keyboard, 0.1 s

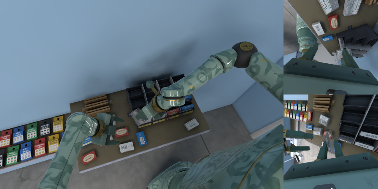R 14 712 293, -51 86 1, 64 37 67, 21. L -77 723 225, 51 84 17, 16 -29 95, 78. Base. Camera 869, 2 87 48, 100 -3 0

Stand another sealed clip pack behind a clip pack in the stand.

R> d1 f4 w9 i4 q10 l5 x4 L> a27 f16 s16 i1 e9 j7
